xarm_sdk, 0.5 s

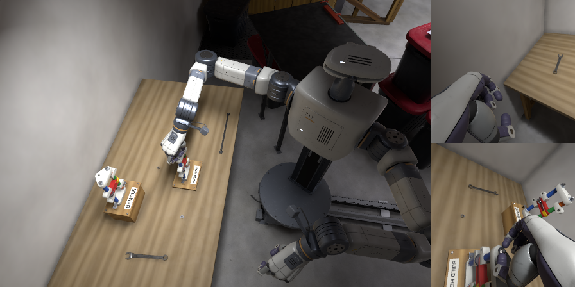R 546 -363 196, 0 0 -100, 100 5 0, 3, tips 17 33 106, 18 59 107, 7 43 69, -10 41 61, -21 40 55. L 632 138 278, 2 -36 -93, -100 4 -4, 14, tips 17 -26 107, 17 -68 108, 6 -43 74, -10 -40 66, -22 -39 60. Base. Camera 840 169 1157, -39 -40 -83, -68 73 -4
right.set_servo_cartesian([546.2, -362.7, 196.3, 179.9, -0.2, 92.7])
right.set_gripper_position(27)
right.move_thumb(17.4, 33.2, 106.2)
right.move_index(18.2, 59.2, 107.4)
right.move_middle(6.6, 43.3, 68.7)
right.move_ring(-9.7, 41.1, 61.0)
right.move_little(-21.0, 40.4, 55.3)
left.set_servo_cartesian([632.4, 138.2, 277.9, -177.7, -21.3, -93.1])
left.set_gripper_position(125)
left.move_thumb(17.4, -26.5, 106.7)
left.move_index(17.2, -67.6, 107.8)
left.move_middle(6.4, -43.4, 74.0)
left.move_ring(-10.1, -39.9, 66.2)
left.move_little(-21.7, -38.8, 59.7)
base.move(0.0, 0.0, 0.0)

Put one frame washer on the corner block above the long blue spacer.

right.set_servo_cartesian([546.1, -362.6, 191.2, 179.8, -0.3, 92.7])
right.set_gripper_position(7)
right.move_thumb(17.5, 34.4, 105.4)
right.move_index(18.3, 57.1, 106.5)
right.move_middle(6.6, 43.3, 68.6)
right.move_ring(-9.9, 41.1, 61.2)
right.move_little(-20.6, 40.4, 55.2)
left.set_servo_cartesian([632.2, 138.2, 278.0, -177.7, -21.3, -93.1])
left.move_thumb(17.2, -26.0, 106.5)
left.move_index(17.1, -67.7, 107.5)
left.move_middle(6.4, -43.5, 74.2)
left.move_ring(-10.2, -39.8, 66.2)
left.move_little(-21.4, -38.8, 59.7)
